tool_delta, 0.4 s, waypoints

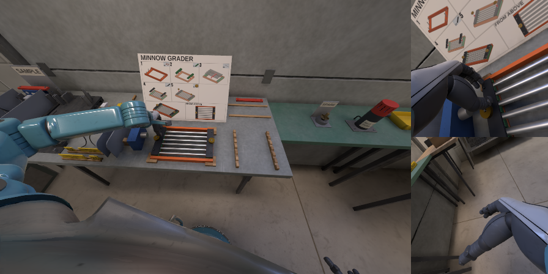R 425 587 -61, 6 49 87, 86 42 -29, 96, tips 15 -12 123, 21 106 124, 4 106 125. L -210 470 402, 0 100 1, 20 1 -98, 36, tips 20 -25 124, 24 -76 126, 7 -76 126. Base. Head 18 52. Camera 1369, 0 79 61, 100 0 0

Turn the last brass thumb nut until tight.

R500500500 L488516501499500500514t495515501i500500500m500500500 B500500500 E499500
